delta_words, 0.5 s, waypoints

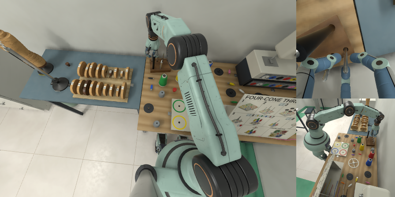R 31 647 588, 0 100 -1, -60 1 80, 20, tips 0 -18 146, 16 9 146, -16 9 146. Base. Camera 739, 0 93 36, 100 0 0

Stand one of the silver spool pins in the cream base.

R down 11 tipaway 0 close 12t500506500i494497501m505497501 B500500500
